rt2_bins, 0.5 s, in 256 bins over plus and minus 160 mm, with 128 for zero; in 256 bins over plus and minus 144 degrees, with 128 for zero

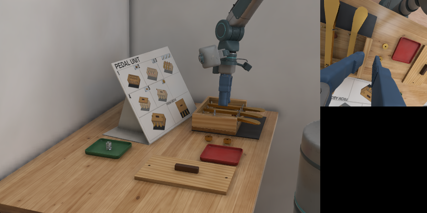R 277 458 127, -14 -1 -99, -99 -7 14, 25. Base. Camera -1160 123 561, 89 35 -30, 38 -93 2

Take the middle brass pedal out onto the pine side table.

0 211 126 109 127 130 128 184 128 128 128
